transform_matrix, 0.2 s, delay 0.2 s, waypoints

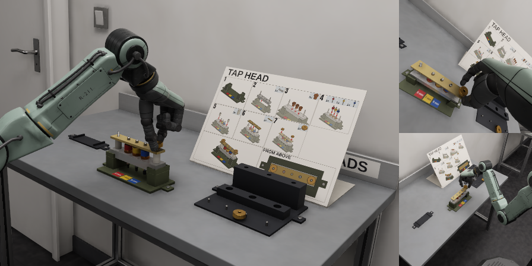R 591 -81 117, 0 1 -100, 99 11 0, 12, tips 8 35 149, 32 79 150, 8 54 81, -14 50 72. Camera -70 -858 453, 69 66 -29, 71 -71 6
matrix: -0.114 0.994 0.001 0.591 0.993 0.114 0.007 -0.081 0.007 0.002 -1.000 0.117; gripper: 0.012; thumb: 0.008 0.035 0.149; index: 0.032 0.079 0.150; middle: 0.008 0.054 0.081; ring: -0.014 0.050 0.072

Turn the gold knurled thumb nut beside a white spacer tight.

matrix: -0.105 0.995 0.001 0.591 0.994 0.105 0.006 -0.080 0.006 0.001 -1.000 0.118; gripper: 0.000; thumb: 0.002 0.044 0.149; index: 0.038 0.071 0.150
